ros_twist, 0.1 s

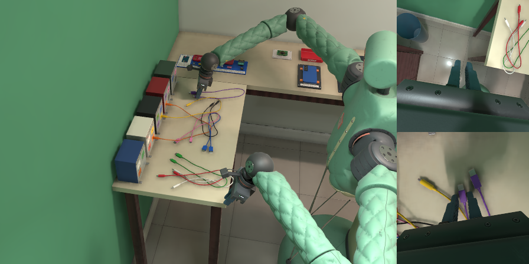R 786 -411 22, 25 2 -97, 7 -100 0, 20. L 555 377 199, 43 -1 -90, -2 -100 0, 12. Base. Camera 519 1299 1366, 11 -72 -68, -99 -16 1

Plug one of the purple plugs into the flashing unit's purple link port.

right_twist: {linear: {x: 0.004, y: 0.002, z: -0.026}, angular: {x: 0.00, y: 0.00, z: 0.00}}
right_gripper: {position: 0.020}
left_twist: {linear: {x: 0.000, y: 0.000, z: 0.000}, angular: {x: 0.00, y: 0.00, z: 0.00}}
left_gripper: {position: 0.012}
cmd_vel: {linear: {x: 0.000, y: 0.000}, angular: {z: 0.00}}
